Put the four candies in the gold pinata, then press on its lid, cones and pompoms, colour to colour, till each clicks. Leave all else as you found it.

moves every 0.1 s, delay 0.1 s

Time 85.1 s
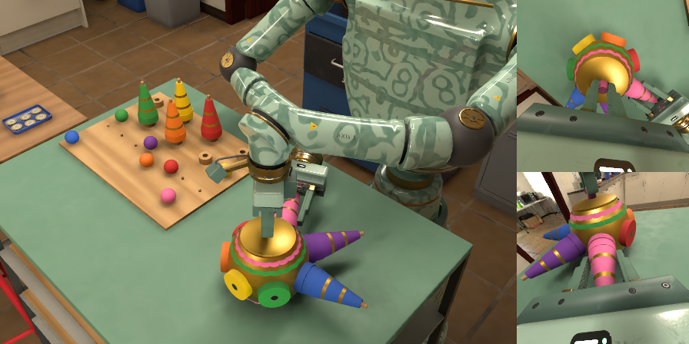C541 R515693434469526409405500532047e488668542 L506675409499600498503502600016e578625411

R500499500
hold
hold
R500500500499500500510 L501505501
R500499502499500500515 L501503501
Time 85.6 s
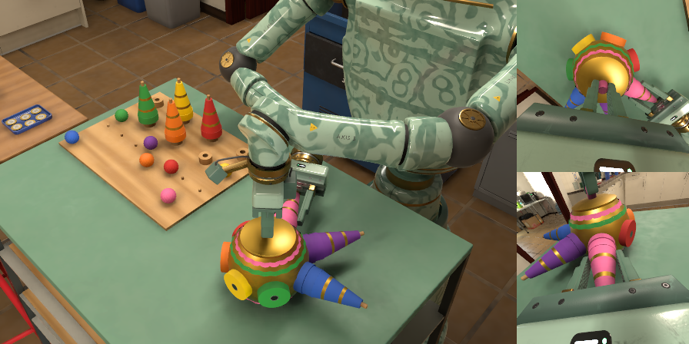C541 R515693434469526409405500532047e488669542 L506675409499600499504501600016e578625411

R503496510
R506492519501500500500
R504491520506499498500
R499490516512498495500
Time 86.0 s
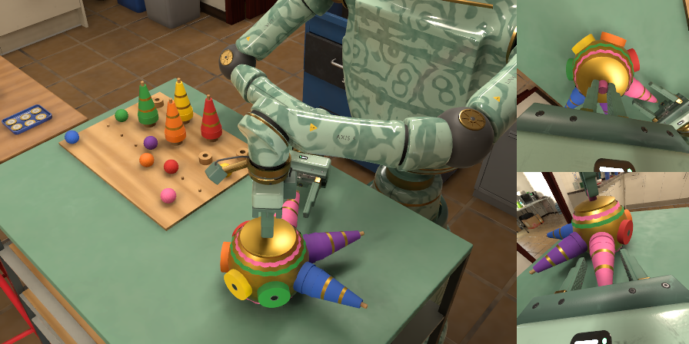C541 R516691438469526409405500532062e488668545 L506675409499600499504501600016e578625411

R495488514518498493500
R493488516522498492500 L501502501
R488489521524497493500 L501500501
R482491527526497495500 L501498501500501499500
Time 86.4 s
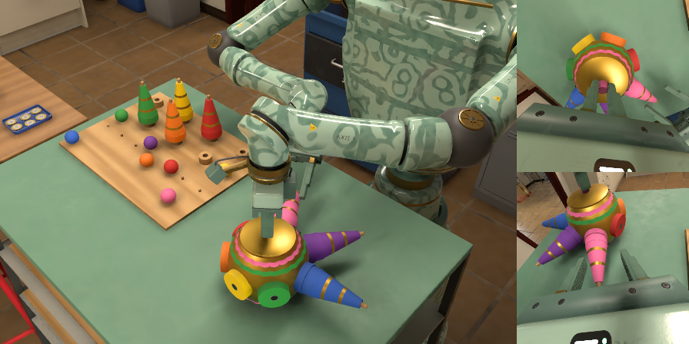C541 R514686446476554419404501529062e481660547 L506675409499600499504501600016e578625411

R475494535527497497500 L501498501500506499500
R470497541528497499500 L501498501500512500500
R467497547528497500500 L501498501500516500500
R465497552528496500500 L501498500500519500500
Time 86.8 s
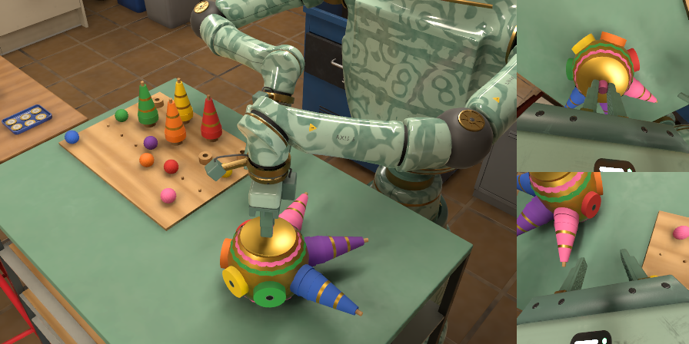C541 R503684462482582446403494523062e473644551 L506675409499600499516501599016e578626411

R465495555527496500500 L500498501500521500500
R466493558527496499500 L501498501500523500500
R468492560527494498500 L501498501500524500500
R470491561526493496500 L501498500499524500500
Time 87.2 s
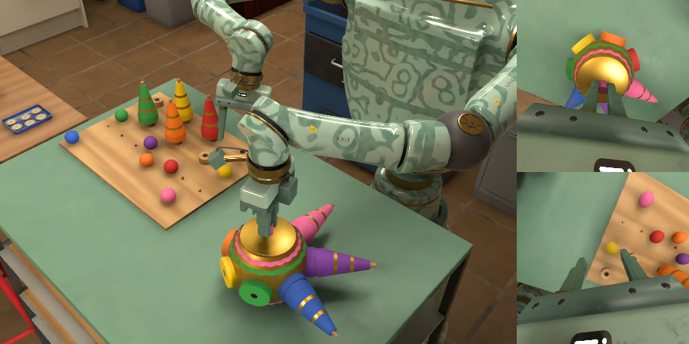C541 R488682486485597480402487512062e470629563 L506675409499600500548500588016e578627411

R471490560526492494500 L500498500499522500500
R472489559525491493500 L500498500500520500500
R477491549521492493500 L501499500500517500500
R482496538516494493500 L501499501500514500500
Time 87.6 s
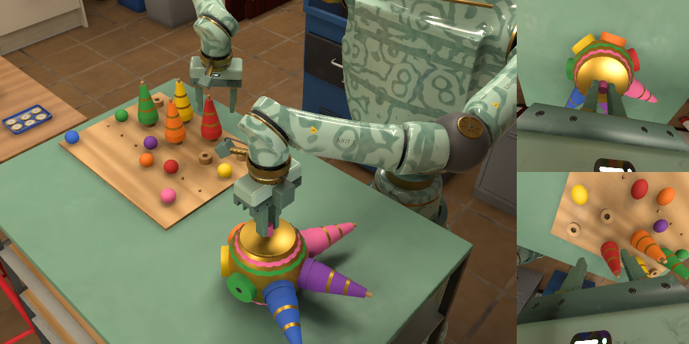C541 R476678511494599514400494495062e472621575 L506674409499600500574501568016e578628412

R489507522510496496500 L501501501500508500500
R496515509 L501502500
R500512502 L501503500
R500504500
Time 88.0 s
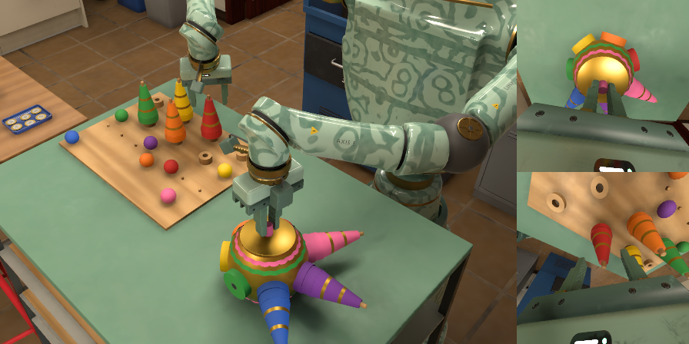C541 R472681519498597525401500490062e473621577 L506675410499600500580501560016e578629412

hold
hold
R500509500500500500497
R500518500
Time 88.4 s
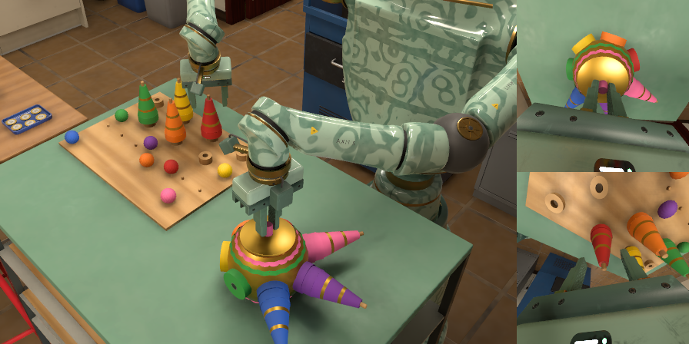C541 R472682519497597525401500490060e473622577 L506675410499600500580501560016e578629412

R500524500500500500497
R500526499
R500523499500500500497
R500518500
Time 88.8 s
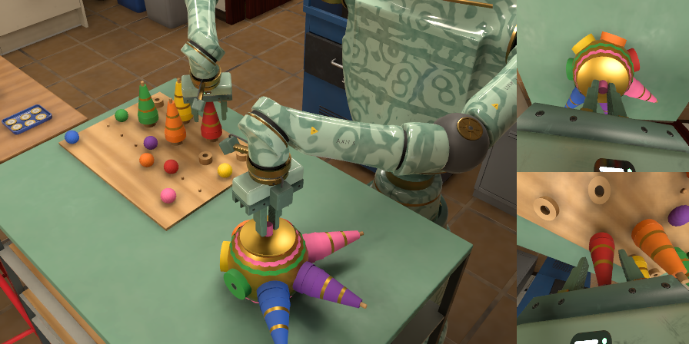C541 R472693519498597526400500490052e473626576 L506675410499600500580501560016e578629412

R501509500500500501497
R501502500
R500500500500500500497
hold
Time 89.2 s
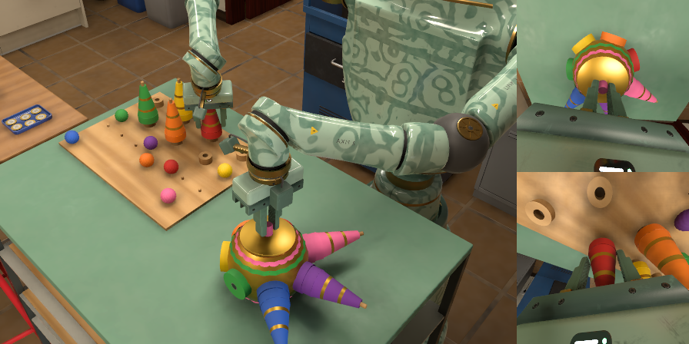C541 R472697519497596526401500490046e473628575 L506675410499600500580501560016e578629412

R500499500500500500497
hold
R501497500499500500497
R501486500
R501475499500500500497
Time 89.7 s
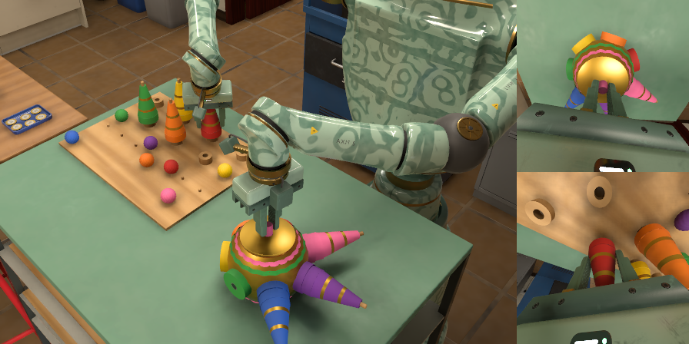C541 R472696519497597526400500490045e473627576 L506675410499600500580501560016e578629412

R502473495499501501500
R503477489496501503500
R507486477490502508500e498495495
R512494465485503512500e496498490
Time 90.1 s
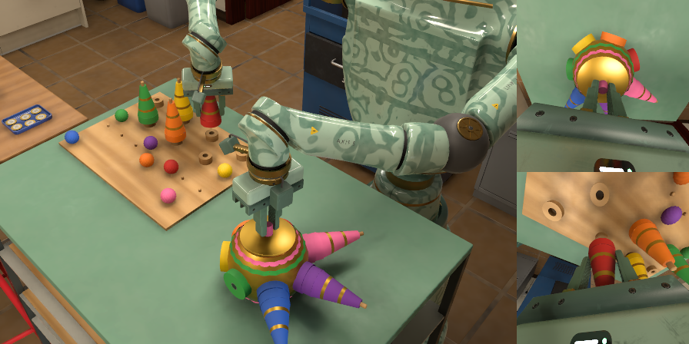C541 R472686516495597523400497491045e473624576 L506675410499600500580501560016e578629412

R516499455481504513500e495505486
R518502448477504513500
R520505445475504512500
R522507443474504510500
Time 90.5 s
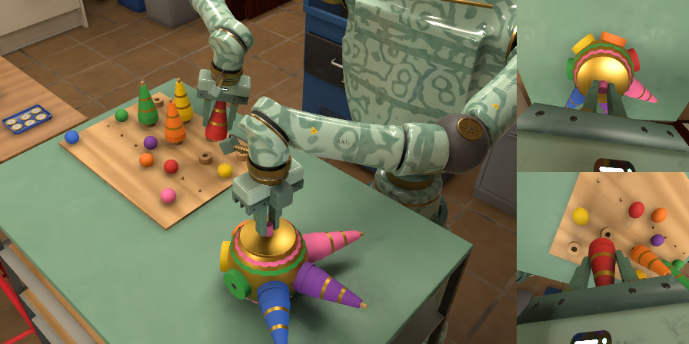C541 R479685498478597496403478500045e471626570 L506675410499600500580501560016e578629412

R525509444473503507500
R529511446472503505500
R532511452471503503500
R535511456470502501500
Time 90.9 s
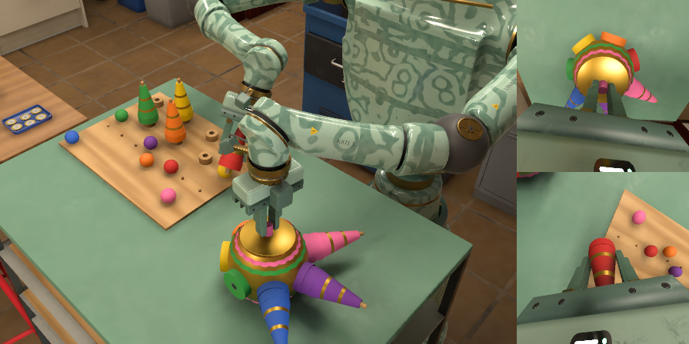C541 R487688477467588466406470514045e471637558 L506675410499600500580501560016e578629412

R536510462470501499500
R536508468470501499500
R536506474471500498500
R535504479471499498500
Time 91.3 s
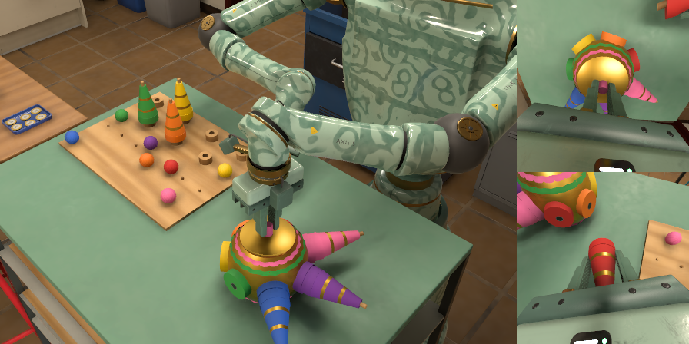C541 R504692457465562430407481531045e478654552 L506675410499600500580501560016e578629412

R531502483473498498500
R527502485477498498500
R516502486485498499500
R506501486493499500500
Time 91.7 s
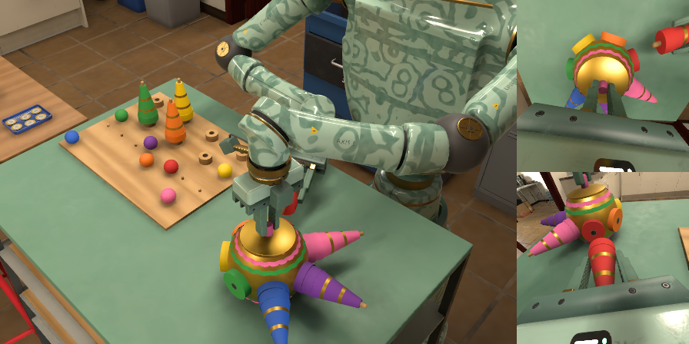C541 R517693449468532411406497533045e487667551 L506675410499600500580501560016e578629412

R501500490
R499500497499500500500
hold
hold
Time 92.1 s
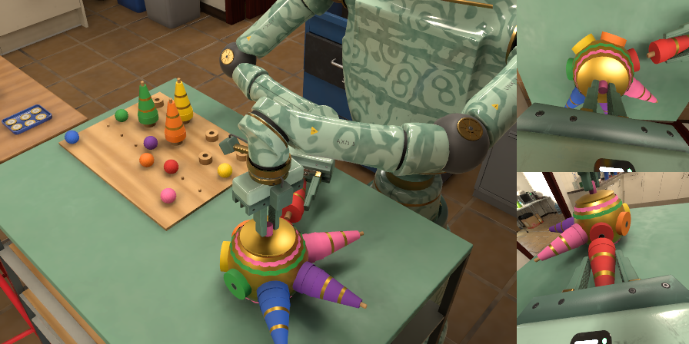C541 R519693445468526409405500533045e488669549 L506675410499600500580501560016e578629412

R498499495e497496494 L501505499
R495499489 L501507499
R495499486501499500500 L501509500
R496499487 L501510499
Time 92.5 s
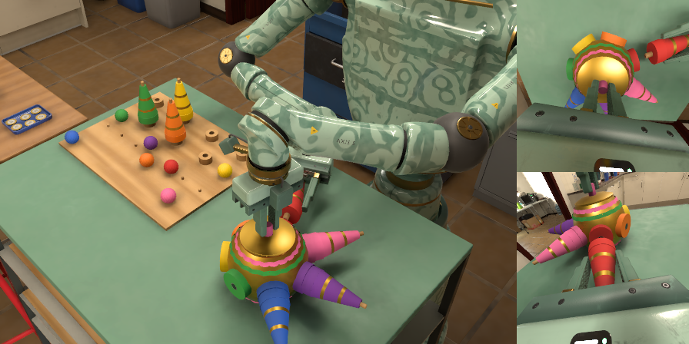C541 R518693443468526409405500533045e488668547 L505675410499600500580501560016e578629412

R496500488
R495500488
R495500489 L502511499
R497500490 L502511500
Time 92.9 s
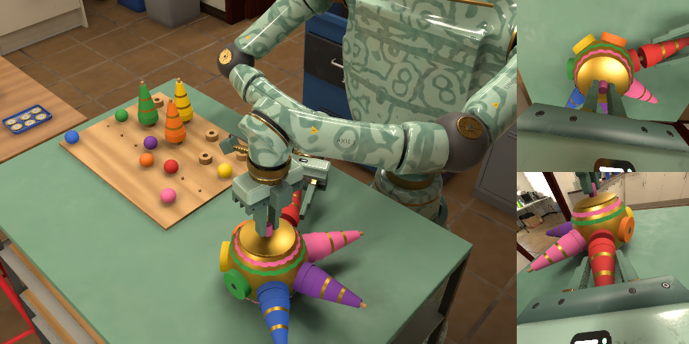C541 R516693437469526409405500532045e487667543 L505675410499600500580501560016e578629412

R497500490 L502511501
R497500490 L502510502500500499500
R496499490 L502510503
R495499488
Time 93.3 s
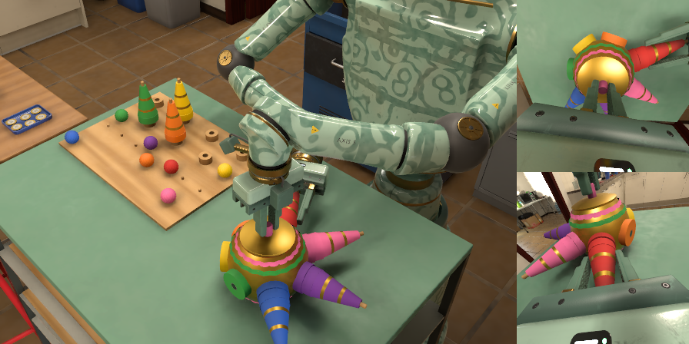C541 R515693435469527409405500532045e487667541 L505675410498600499580502560016e578629412

R496499489 L502511503
hold
hold
R498500495 L501509502
R500499500 L501508501
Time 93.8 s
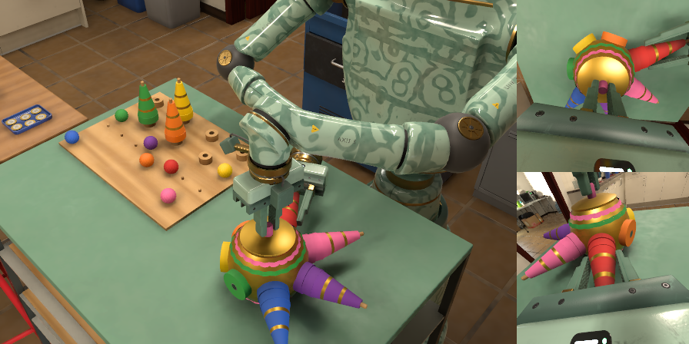C541 R515693434469527409405500532046e487667541 L506675409498600498580502560016e578629412

R500499501
hold
hold
R500500501499500500510 L502505500
R501499502499500500516 L502503500
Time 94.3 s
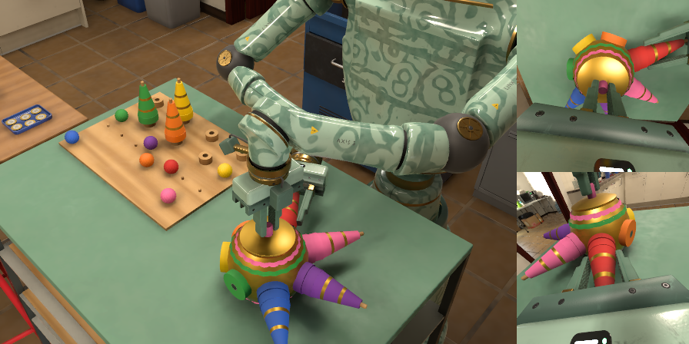C541 R515693434469527409405500532046e487667541 L505675409499600500580501559016e578629412

R504496511
R506491520501501500500
R502488520507503499500
R496486517513505497500 L501502500
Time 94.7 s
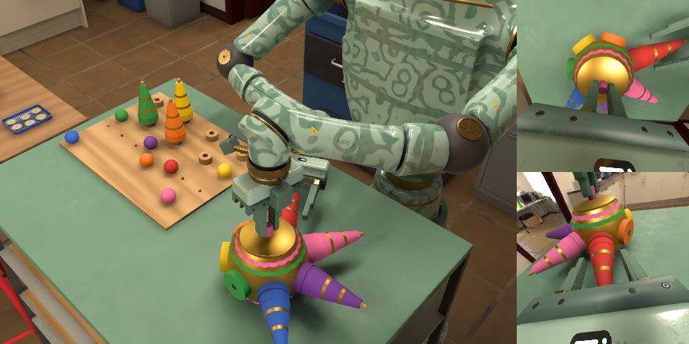C541 R516691439469527409405500532062e487667544 L505675409499600500581501559016e578629412

R490483516519507496500 L501500500
R484482519524508495500 L501498500500500499500
R476484525527506496500e486481493 L501498500500505500500
R467488530527504497500e480472500 L501498501500512500500
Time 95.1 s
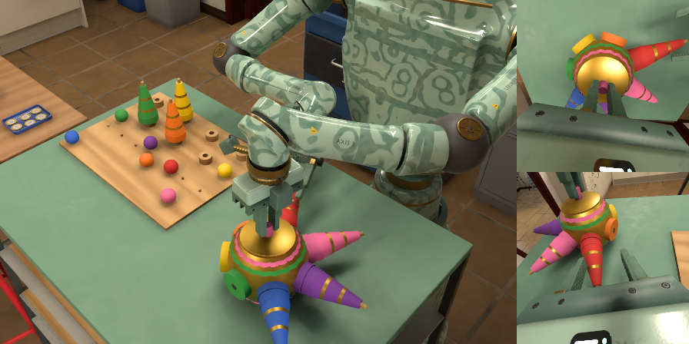C541 R512684447463552423409496541062e484664544 L506675409499600500581501559016e578629412

R457492536528502498500 L501498501500517500500
R451495541529500498500 L500498501500519500500
R449495544528499498500 L500498501499521500500
R450494546527497497500 L501498501499523500500
